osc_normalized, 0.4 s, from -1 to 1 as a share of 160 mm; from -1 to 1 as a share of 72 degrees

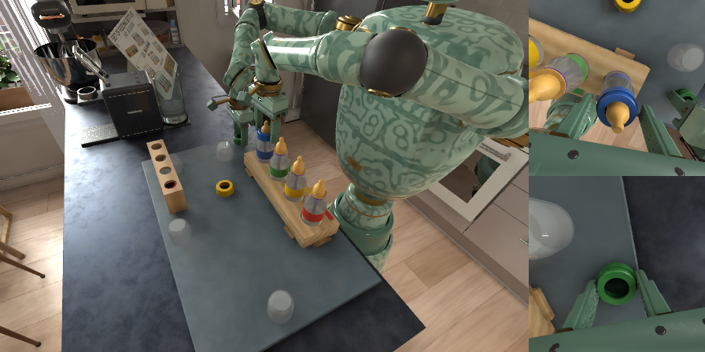R 404 -282 26, 0 1 -100, 0 -100 -1, 48. L 393 -127 143, 0 1 -100, 15 -99 -1, 60. Base. Camera 696 418 572, -35 -63 -69, -89 46 3

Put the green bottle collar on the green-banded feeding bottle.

[0.005, 0.001, 0.250, 0.000, 0.000, 0.000, 0.35, 0.005, 0.023, 0.215, 0.000, 0.000, 0.000, -0.10, 0.000, 0.000, 0.000]
